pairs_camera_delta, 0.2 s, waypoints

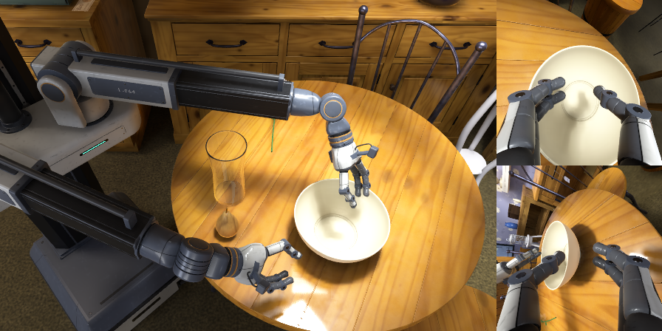R 95 230 834, 82 20 53, -37 90 24, 41, tips 0 -30 146, 12 28 147, -12 28 147. L 283 80 954, 33 91 25, -60 40 -69, 41, tips 0 30 145, 12 -28 146, -12 -28 146. Camera 1692, 0 -63 -77

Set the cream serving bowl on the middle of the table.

R: position x=+6 y=-17 z=+14 rotation rx=+0.5 ry=-0.1 rz=+0.0 grip=+1 thumb thumb_x=+0 thumb_y=+0 thumb_z=+0 index index_x=+0 index_y=+0 index_z=+0 middle middle_x=+0 middle_y=+0 middle_z=+0 | L: position x=+7 y=-21 z=+9 rotation rx=-2.5 ry=+2.2 rz=-1.2 grip=+1 thumb thumb_x=+0 thumb_y=+0 thumb_z=+0 index index_x=+0 index_y=-1 index_z=+0 middle middle_x=+0 middle_y=-1 middle_z=+0
